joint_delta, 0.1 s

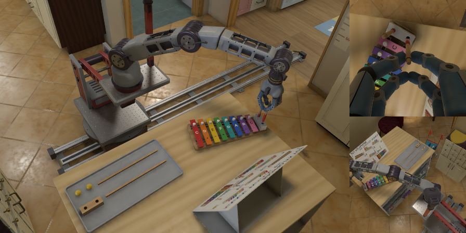R joints -30 53 42 0 84 20, 952 371 189, 1 1 -100, 99 17 1, 4, tips 18 -8 146, 18 11 146, -18 6 146, -18 -5 146. Torso joints 333. Base. Camera 1509 -539 1204, -54 39 -75, 56 83 2

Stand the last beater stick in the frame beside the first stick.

R500499502501498500496t500508496i500488495m500488494r500511495
